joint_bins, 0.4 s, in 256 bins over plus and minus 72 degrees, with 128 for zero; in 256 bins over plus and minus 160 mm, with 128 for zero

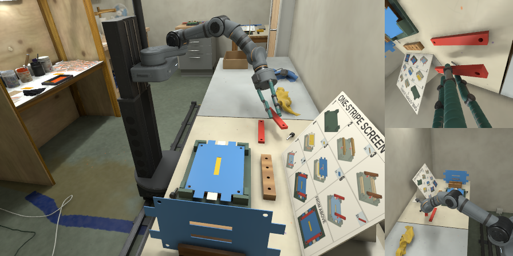R joints -36 60 67 64 113 -37 24, 715 -308 89, 31 -70 -65, -26 59 -76, 31. Torso joints 771. Base. Camera 586 -1234 572, -22 83 -52, 97 22 -7

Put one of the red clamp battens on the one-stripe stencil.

146 130 104 161 119 165 84 42 128 128 128 128
